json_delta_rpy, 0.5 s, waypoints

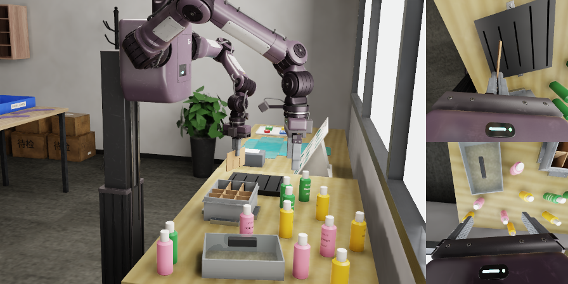R 541 -299 295, 0 0 -100, -19 98 0, 110. L 269 291 147, 0 0 -100, 94 -33 0, 2. Base. Camera 621 -1544 624, -23 95 -23, 97 24 2

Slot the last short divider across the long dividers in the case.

{"right": {"position": {"x": 0.2, "y": -0.4, "z": -0.2}}, "left": {"position": {"x": 36.3, "y": -105.2, "z": 22.0}, "rotation": {"roll": -0.2, "pitch": 0.0, "yaw": -32.0}, "grip": 0.00}, "base": {"forward": -0.1, "left": -0.1, "turn_left": 0.0}}
